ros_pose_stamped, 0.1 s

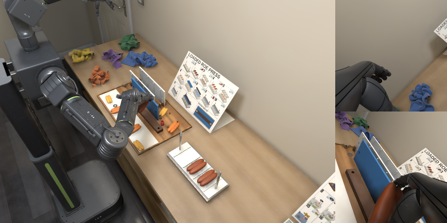R 430 -189 164, 6 11 -99, 86 50 11, 81, tips 13 -17 99, 18 95 101, 4 94 103, -10 87 102, -24 86 87. L 511 345 453, 20 -2 -98, -98 9 -20, 81, tips 13 10 103, 18 -89 104, 3 -90 105, -11 -90 102, -24 -88 86. Base. Camera 11 -1053 1082, 39 58 -71, 83 -56 0
right_pose: {position: {x: 0.4300, y: -0.1894, z: 0.1642}, orientation: {x: 0.495, y: 0.866, z: 0.065, w: 0.000}}
right_gripper: {position: 0.0806}
right_thumb: {thumb_x: 0.0128, thumb_y: -0.0174, thumb_z: 0.0995}
right_index: {index_x: 0.0176, index_y: 0.0953, index_z: 0.1011}
right_middle: {middle_x: 0.0036, middle_y: 0.0943, middle_z: 0.1030}
right_ring: {ring_x: -0.0104, ring_y: 0.0872, ring_z: 0.1019}
right_little: {little_x: -0.0236, little_y: 0.0860, little_z: 0.0869}
left_pose: {position: {x: 0.5112, y: 0.3455, z: 0.4525}, orientation: {x: -0.669, y: 0.737, z: -0.075, w: 0.065}}
left_gripper: {position: 0.0806}
left_thumb: {thumb_x: 0.0126, thumb_y: 0.0103, thumb_z: 0.1033}
left_index: {index_x: 0.0177, index_y: -0.0890, index_z: 0.1042}
left_middle: {middle_x: 0.0033, middle_y: -0.0895, middle_z: 0.1052}
left_ring: {ring_x: -0.0105, ring_y: -0.0901, ring_z: 0.1021}
left_little: {little_x: -0.0237, little_y: -0.0879, little_z: 0.0857}
base: {forward: 0.0000, left: 0.0000, turn_left: 0.000}

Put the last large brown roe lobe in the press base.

right_pose: {position: {x: 0.4388, y: -0.2715, z: 0.1947}, orientation: {x: 0.594, y: 0.802, z: 0.065, w: -0.006}}
right_thumb: {thumb_x: 0.0116, thumb_y: -0.0146, thumb_z: 0.1006}
right_index: {index_x: 0.0170, index_y: 0.0898, index_z: 0.1033}
right_middle: {middle_x: 0.0036, middle_y: 0.0910, middle_z: 0.1038}
right_ring: {ring_x: -0.0105, ring_y: 0.0868, ring_z: 0.1016}
right_little: {little_x: -0.0236, little_y: 0.0861, little_z: 0.0871}
left_pose: {position: {x: 0.5112, y: 0.3457, z: 0.4525}, orientation: {x: -0.669, y: 0.737, z: -0.074, w: 0.065}}
base: {forward: -0.0001, left: 0.0000, turn_left: 0.000}
